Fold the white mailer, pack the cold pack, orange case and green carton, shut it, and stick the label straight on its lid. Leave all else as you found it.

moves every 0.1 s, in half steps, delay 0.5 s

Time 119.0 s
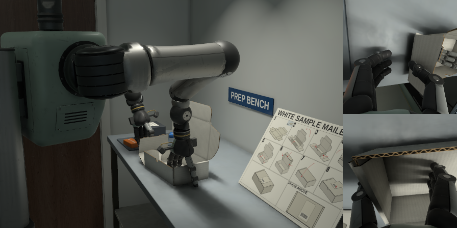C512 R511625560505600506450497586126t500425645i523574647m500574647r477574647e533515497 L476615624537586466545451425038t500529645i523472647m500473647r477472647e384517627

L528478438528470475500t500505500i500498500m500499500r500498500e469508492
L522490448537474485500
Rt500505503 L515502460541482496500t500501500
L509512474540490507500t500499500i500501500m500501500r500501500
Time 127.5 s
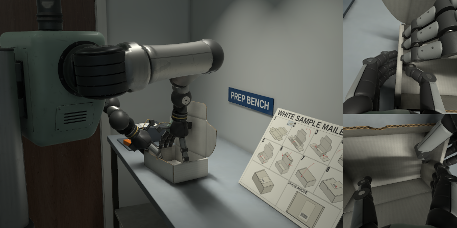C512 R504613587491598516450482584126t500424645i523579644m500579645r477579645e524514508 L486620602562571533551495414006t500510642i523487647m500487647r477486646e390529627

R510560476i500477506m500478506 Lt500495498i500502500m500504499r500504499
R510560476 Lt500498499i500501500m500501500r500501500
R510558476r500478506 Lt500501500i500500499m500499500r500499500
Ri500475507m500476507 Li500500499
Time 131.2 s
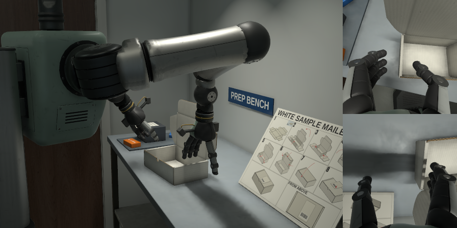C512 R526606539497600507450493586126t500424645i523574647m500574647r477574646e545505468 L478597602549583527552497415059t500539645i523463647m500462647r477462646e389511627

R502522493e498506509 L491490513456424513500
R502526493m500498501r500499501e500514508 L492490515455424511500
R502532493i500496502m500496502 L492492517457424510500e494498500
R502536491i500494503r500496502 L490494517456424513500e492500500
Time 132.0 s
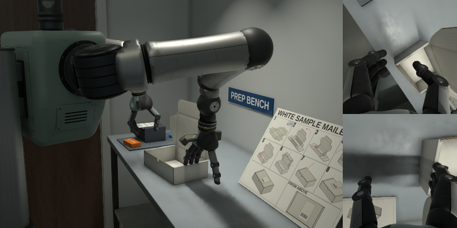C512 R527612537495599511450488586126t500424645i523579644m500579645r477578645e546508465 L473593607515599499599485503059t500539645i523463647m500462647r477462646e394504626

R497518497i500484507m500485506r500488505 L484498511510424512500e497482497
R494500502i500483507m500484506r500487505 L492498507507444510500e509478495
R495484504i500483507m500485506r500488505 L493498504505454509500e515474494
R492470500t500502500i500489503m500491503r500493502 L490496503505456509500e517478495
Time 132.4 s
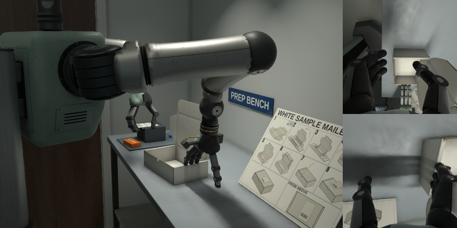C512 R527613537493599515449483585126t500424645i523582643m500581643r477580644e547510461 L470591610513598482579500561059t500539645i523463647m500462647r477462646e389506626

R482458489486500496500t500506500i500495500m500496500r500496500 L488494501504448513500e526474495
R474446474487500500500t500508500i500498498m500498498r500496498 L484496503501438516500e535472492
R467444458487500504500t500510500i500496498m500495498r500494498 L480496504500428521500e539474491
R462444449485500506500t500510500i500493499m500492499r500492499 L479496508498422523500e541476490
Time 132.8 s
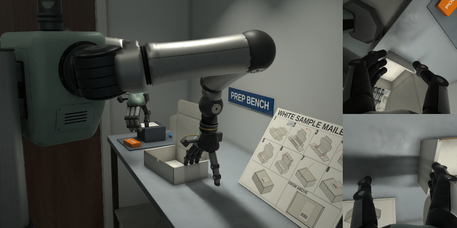C512 R527611538494599511450487585126t500424645i523572647m500571648r477572648e546508464 L468591613511599494542501591059t500539645i523463647m500462647r477462646e389502625

R462444447484500509500t500509499i500491499m500491499r500491499e490456488 L480498510497420524500e541478490
R464448448486500508500t500508499i500490499m500490499r500490499e488448489 L480498510496426522500e536478487
R475468466491500505500t500507500i500490500m500489500r500489500e491466492 L487498506498454513500
Rt500507500i500489500m500489500r500489500 L494498502499482504500
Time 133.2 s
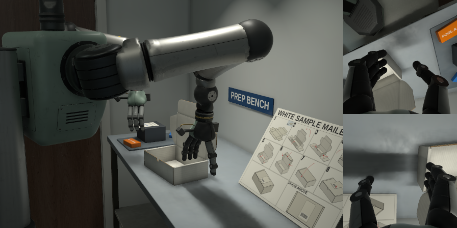C512 R522601533494600503450495586114t500432645i523564648m500564648r477564647e545501465 L464590614500600498497502600059t500539645i523463647m500462647r477462646e395496624

Rt500507500i500489500m500489500r500489500 L498500499
Rt500508500i500489500m500490500r500489500
Rt500509500i500495500m500495500r500495500
Rt500510500i500496500m500496500r500496500
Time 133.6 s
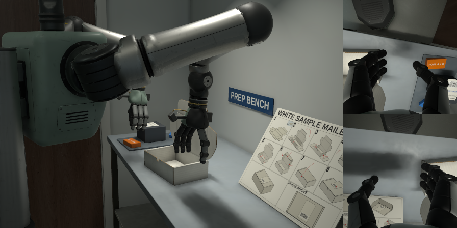C512 R515591523489599494450500587092t500442645i523552647m500552647r477552646e543492461 L461590616488599493450500587059t500539645i523463647m500462647r477462646e400492622

Rt500510500 L499498496
Rt500499500 L499498496
Rt500503500i500496500m500496500r500496500 L499498496
Ri500499500m500499500r500499500
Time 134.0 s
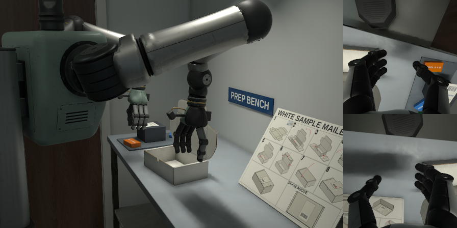C512 R515591523489599493450500587073t500450645i523540647m500540647r477540646e543492462 L461590617488599492449500586059t500539645i523463647m500462647r477462646e400492622

Rt500504500
Rt500501500
R499494498t500501500 L499494498
R499480498e499482504 L499480498e508482498
R499464496t500505499i500498500m500498500r500498500e499466504 L497464497e508464500
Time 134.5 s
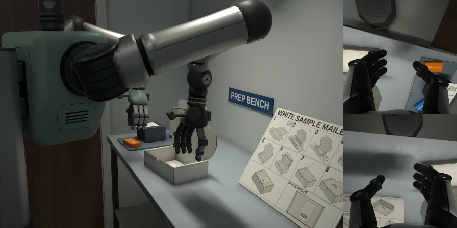C512 R515591523489599493450500587064t500456645i523537647m500537647r477537646e543492462 L461590616488599492449500586059t500539645i523463647m500462647r477462646e400492622

R497454497t500510499i500496500m500496500r500496500e501456504 L497454497e506456500
R497454497t500502500i500501500m500501500r500501500e501458504 L497454497e506458500
R499460498t500499500i500502500e499462504 L499460498e508460500
R499476498e499476504 L499474498e508474500
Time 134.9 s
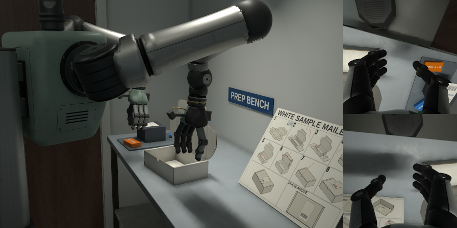C512 R515588523489599493450500587062t500458645i523538647m500537647r477537646e543490461 L461587616488599492449500586059t500539645i523463647m500462647r477462646e400490622

hold
hold
hold
hold
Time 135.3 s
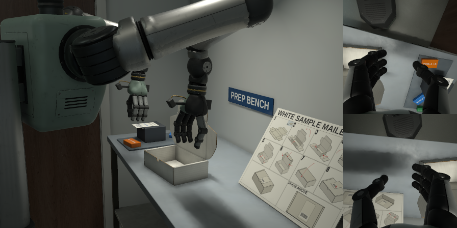C512 R515579523489599493450500587058t500462645i523537647m500537647r477537646e543481461 L460578616488599492449500586059t500539645i523463647m500462647r477462646e400481622

hold
B500502499
B500507494
B499516486
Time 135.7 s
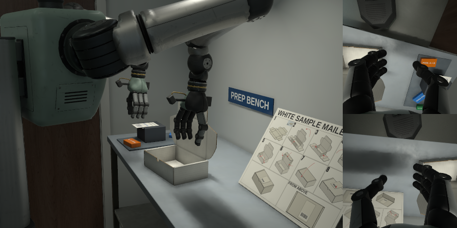C512 R515579523489599493450500587059t500461645i523538647m500538647r477538646e543480462 L461578616488599492449500586059t500539645i523463647m500462647r477462646e400480622

B499525478
B499534471
B500541464
B500548458
B500554453
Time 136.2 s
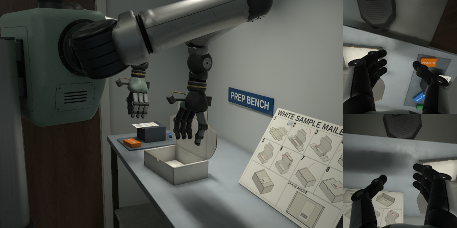C512 R514579523488599494452500587059t500461645i523538647m500538647r477538646e540480461 L462577617487599493451500587059t500539645i523463647m500462647r477462646e401479624

B500559449
B500562445
B500564443
B500565443
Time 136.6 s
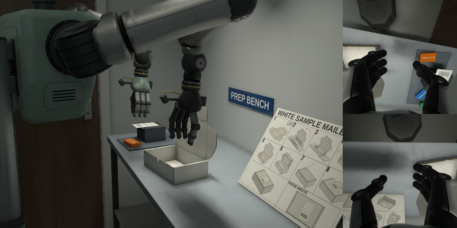C512 R508578525488599495459500591059t500461645i523538647m500538647r477538646e527480462 L464578624487599494458500591059t500539645i523463647m500462647r477462646e405480638

B500565443
B501564444
B501561447
B500558449
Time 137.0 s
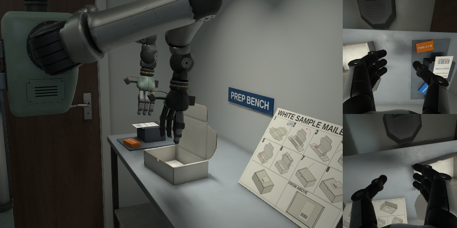C512 R498579530487599497474500597059t500461645i523538647m500538647r477538646e506480464 L470578634486599496473500596059t500539645i523463647m500462647r477462646e415480658

B499552453
B500545460
B500539466
B499532472
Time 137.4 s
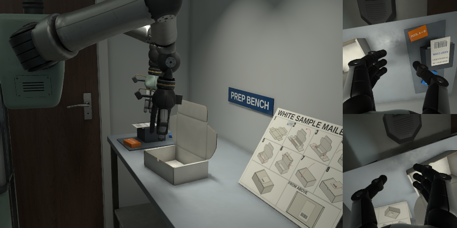C512 R488578538487599499491500600059t500461645i523538647m500538647r477538646e486480471 L478578645486599498490500599059t500539645i523463647m500462647r477462646e428480678

B499524479
L497498497 B499515487
hold
hold
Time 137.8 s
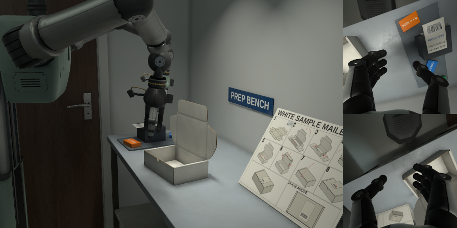C512 R481578545487599500504500600059t500461645i523538647m500538647r477538646e471480478 L486578652486599500503500600059t500539645i523463647m500462647r477462646e440479690

hold
hold
hold
hold
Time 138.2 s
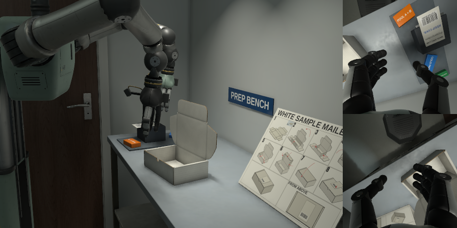C512 R479579548487599501510500599059t500461645i523538647m500538647r477538646e466480481 L490578655486599501509500600059t500539645i523463647m500462647r477462646e444479694

hold
hold
hold
hold
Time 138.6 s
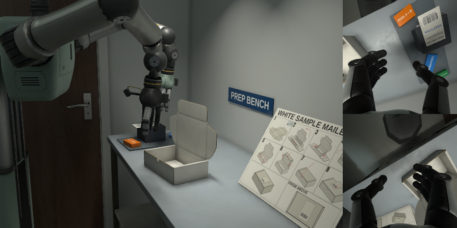C512 R479579547487599501510500600059t500461645i523538647m500538647r477538646e466480481 L489578654486599501509500600059t500539645i523463647m500462647r477462646e444480694

L516498539501500496500t500504500i500496500m500497500r500497500
L534500582500500492500t500507500i500493500m500493500r500493500
L541504598499500490500t500507500i500493500m500493500r500493500
L541512596499502490500
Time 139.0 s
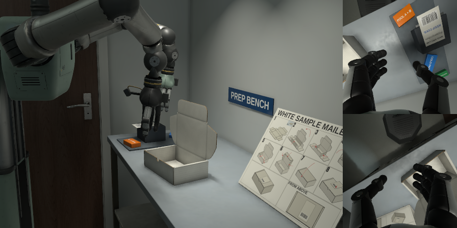C512 R479579548487599501510500600059t500461645i523538647m500538647r477538646e466480481 L489578655486599501509500600059t500539645i523463647m500462647r477462646e444480694

L539530591500502492500e496516509
L536548581500500492500e506526505
L534560573502500491500e509546508
L529570571502500491500e511564509
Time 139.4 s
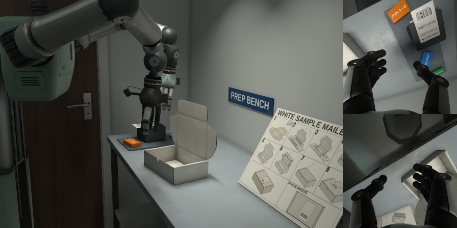C512 R479579547487599501510500600059t500461645i523538647m500538647r477538646e466480481 L496578668490600501509500600069t500544645i523457647m500457647r477457647e440481698

L527576563500500492500e514566504
L522582554500500494500e516572499
L511590530
L500594508
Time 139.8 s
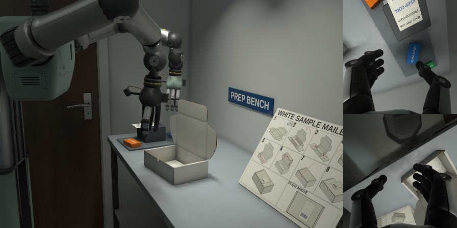C512 R479579547487599501510500600059t500461645i523538647m500538647r477538646e466480481 L504588687496600500510500600073t500546645i523455647m500455647r477455646e440488701

L499560496
hold
hold
hold
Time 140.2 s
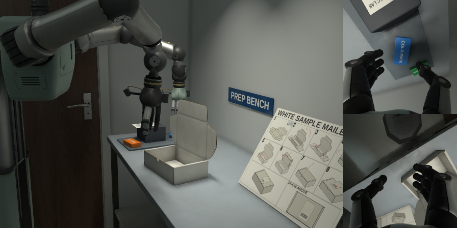C512 R479578548487599501510500600059t500461645i523538647m500538647r477538646e466479481 L509604698499600500510500600073t500546645i523455647m500455647r477455646e442502701

L497498497
hold
L499498496
hold
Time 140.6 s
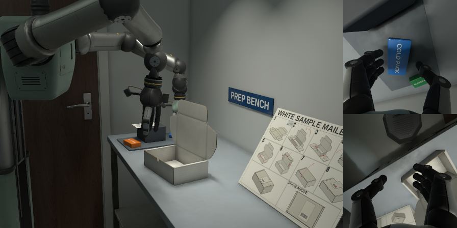C512 R479579547487599501510500600059t500461645i523538647m500538647r477538646e466479481 L510614698500600500510500600073t500546645i523455647m500455647r477455646e444506700

hold
hold
L504506491500502500500
L508514485499504498500
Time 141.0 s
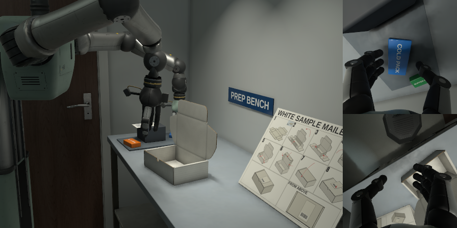C512 R479578548487599501510500600059t500461645i523538647m500538647r477538646e466479481 L509615698500600500510500600073t500546645i523455647m500455647r477455646e444506700

L507518488
L501518496
L499518498
L498516499
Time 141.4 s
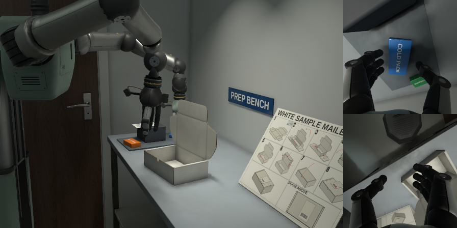C512 R479578547487599501510500600059t500461645i523538647m500538647r477538646e466479481 L510615698500600500510500599073t500546645i523455647m500455647r477455646e444507700

L498508499
hold
L497498497
Lt500498500i500502500m500501500r500502500
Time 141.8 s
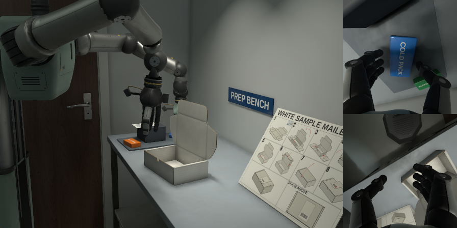C512 R479579547487599501510500600059t500461645i523538647m500538647r477538646e466479481 L511620696500600500512500599073t500546645i523455647m500455647r477455646e446509698

Lt500495500i500505500m500505500r500505500
hold
Lt500495500i500505500m500505500r500505500
Lt500495500i500505500m500505500r500505500
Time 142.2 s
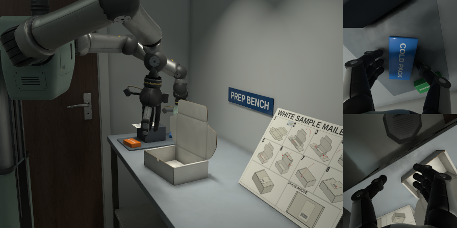C512 R479579547487599501510500600059t500461645i523538647m500538647r477538646e466479481 L511621696501600500512500599073t500546645i523455647m500455647r477455646e446510698

Lt500495500i500505500m500505500r500505500
Lt500495500i500505500m500505500r500505500
Lt500501500i500505500m500505500r500505500
Lt500501500i500505500m500505500r500505500
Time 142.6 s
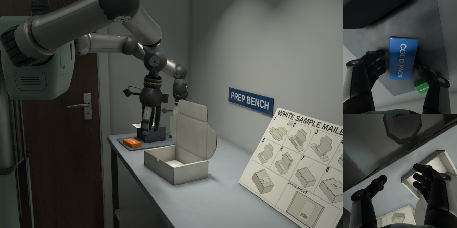C512 R479579547487599501510500600059t500461645i523538647m500538647r477538646e466479481 L511621696501600500512500599064t500541645i523460647m500460647r477461646e446510698

Li500505500m500505500r500505500
Li500505500m500505500r500505500
Li500505500m500506500r500501500
Lt500496500i500501500m500501500r500501500
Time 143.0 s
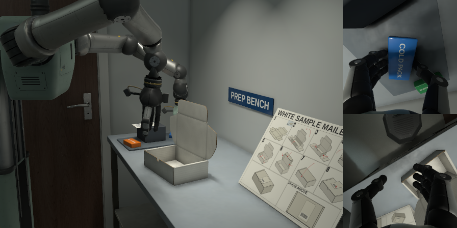C512 R479579547487599501510500600059t500461645i523538647m500538647r477538646e466479481 L511621696501600500512500599055t500538645i523465647m500465647r477465647e446510698

Lt500489499i500503499m500503499r500503499
Lt500483497i500505498m500506498r500507498
Lt500483497i500507498m500507498r500508498
Lt500483497i500509498m500509498r500509498
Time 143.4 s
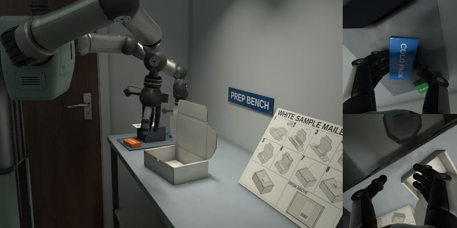C512 R479579547487599501510500600059t500461645i523538647m500538647r477538646e466479481 L511621696501600500512500599053t500541645i523470647m500470647r477469647e446510698

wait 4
L498496499
L498494499
hold
L498496499
hold
hold
R520506484500488500500 L498482499
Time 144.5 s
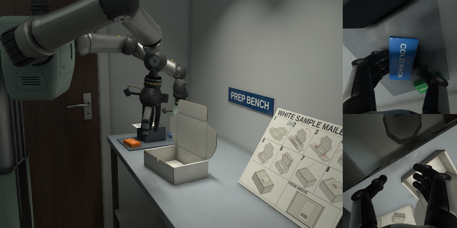C512 R479579547487599501510500600059t500461645i523538647m500538647r477538646e466479481 L511621696501600500512500599051t500538645i523469646m500469647r477469646e446510698

R543514469500476500500 L498464499
R551518462500474500500 L499432498
R551518462500474500500 L494408493
R551518462500472500500 L483406476501496502500e484452511
R550518463500472500500 L470424455501492502500e481458512
R551518462499472498500 L457452431500488500500e481474512
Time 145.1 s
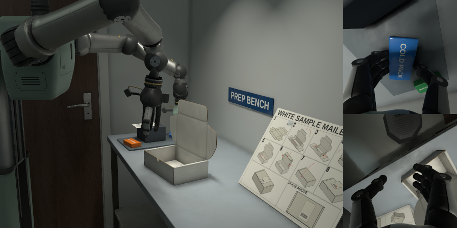C512 R484580544487599500501500600059t500461645i523538647m500538647r477538646e466480481 L511617697501600500512500599051t500538645i523469646m500469647r477469646e445508699

R552516464499472498500 L446478416500484500500
R552516464500472500500 L441490407501482502500
R552518464500472500500e511504524 L441492407501482502500
R552520464500472500500e512504526 L441492407501484502500
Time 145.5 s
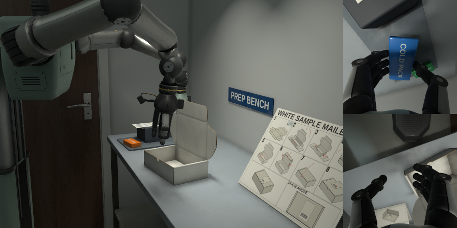C512 R494584538486599498483500599059t500461645i523538647m500538647r477538646e467481482 L509602693500600500510500600051t500538645i523469646m500469647r477469646e440499703

R548516465499474498500e512506526 L443492404498484501500
R527508478499484498500 L443494406498482501500
R508502491 L441496407500482500500
L441498407500484500500
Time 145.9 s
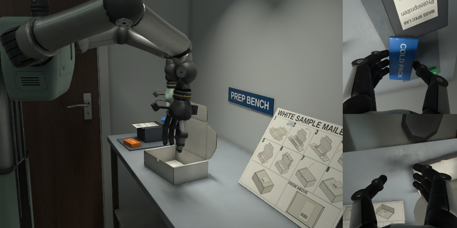C512 R507589529487599495461499592059t500461645i523538647m500538647r477538646e469482485 L497597673500600501496499600051t500538645i523469646m500469647r477469646e436497706

L441498405498484501500e539498468
R498498499 L451498404498482501500e549492454
L467500401499482502500e561478438
L500502400499484502500e570482419
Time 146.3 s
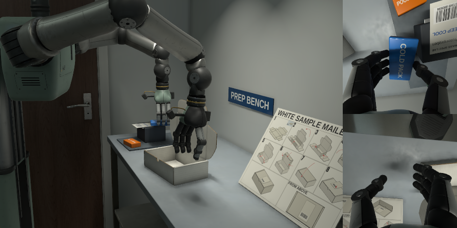C512 R514591524488599493450500586059t500461645i523538647m500538647r477538646e470483488 L486596656500600501485499599051t500538645i523469646m500469647r477469646e439498704

L533502401500486500500e571494408
L550504406500488500500e562506413
L553502410498488501500e553508412
L553502410498488501500e548508407
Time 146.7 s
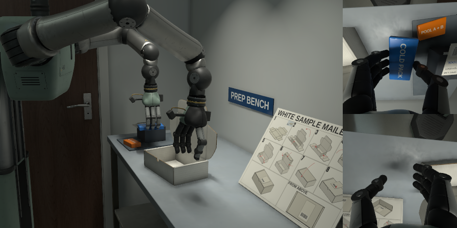C512 R514591524488599493450500586059t500461645i523538647m500538647r477538646e470483488 L475596635500600500473500596051t500538645i523469646m500469647r477469646e449496694

L553504410500488500500
L555504409499490498500
L555504409499490498500
L555502409499488498500
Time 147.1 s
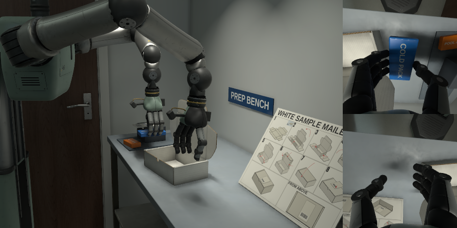C512 R514591524488599493450500586059t500461645i523538647m500538647r477538646e470483488 L484597612499600501462499592051t500538645i523469646m500469647r477469646e463495675

L551502416500488500500
L529502448
L508498483
hold
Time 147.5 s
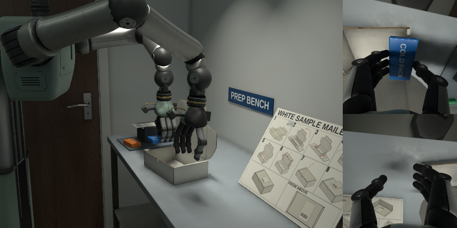C512 R514591524488599493450500586059t500461645i523538647m500538647r477538646e470483488 L495599595499600501455499590051t500538645i523469646m500469647r477469646e471498654

L496496507498500499500
hold
L499498502499500498500
hold
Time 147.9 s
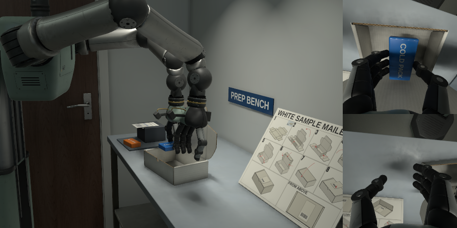C512 R514591523488599493450500586059t500461645i523538647m500538647r477538646e470483488 L504599580499600501450498586051t500538645i523469646m500469647r477469646e473500640

L498498501
hold
hold
R497496503 L497498505
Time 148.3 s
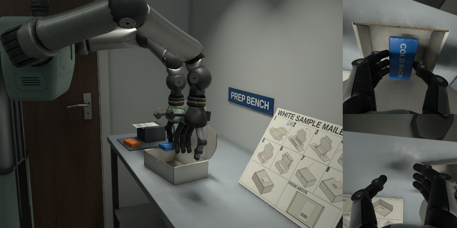C512 R514591524488599493450500586059t500461645i523538647m500538647r477538646e470483488 L504599580499600500450500586051t500538645i523469646m500469647r477469646e473500641

R497496505 L497500505
L497500505
hold
hold
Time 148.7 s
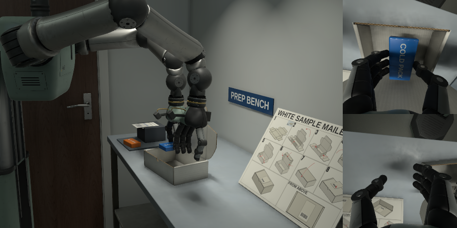C512 R514591524488599493450500586059t500461645i523538647m500538647r477538646e470483488 L504599580500600500450500586051t500538645i523469646m500469647r477469646e473500641

R496498501
L496512499e501504489
L492548494e504524484
L489578491500498500500
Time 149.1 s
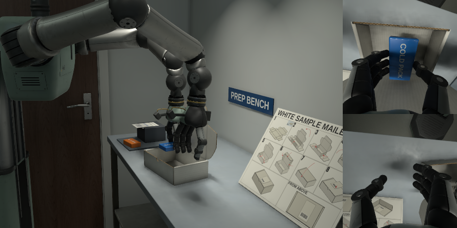C512 R514591524488599493450500586059t500461645i523538647m500538647r477538646e470483488 L504600581500600500450500586051t500538645i523469646m500469647r477469646e473500642

L492586494
L498572499
L499546502
L497522503
L497512503
